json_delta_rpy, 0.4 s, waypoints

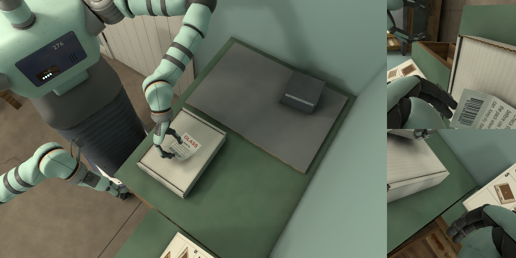R 469 -104 87, 0 0 -100, 91 42 0, 47, tips 13 10 104, 18 69 105, 4 69 105. L 508 130 111, 52 29 -81, -22 95 20, 35, tips 13 -16 105, 18 -65 105, 4 -62 106. Base. Camera 826 -3 925, -36 24 -90, 64 77 -5

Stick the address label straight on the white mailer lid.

{"right": {"position": {"x": -0.3, "y": 0.6, "z": 0.2}, "grip": 0.59, "thumb": {"thumb_x": 0.3, "thumb_y": -0.3, "thumb_z": -0.1}, "index": {"index_x": 0.1, "index_y": 0.5, "index_z": 0.0}, "middle": {"middle_x": 0.0, "middle_y": -0.2, "middle_z": 0.0}}, "left": {"position": {"x": 2.7, "y": -5.9, "z": 1.6}, "rotation": {"roll": 12.9, "pitch": 8.5, "yaw": -3.0}, "grip": 0.28, "thumb": {"thumb_x": 0.4, "thumb_y": -7.2, "thumb_z": -1.0}, "index": {"index_x": 0.0, "index_y": 7.7, "index_z": 0.0}, "middle": {"middle_x": 0.0, "middle_y": 5.2, "middle_z": -1.1}}, "base": {"forward": 0.2, "left": 0.2, "turn_left": 0.0}}
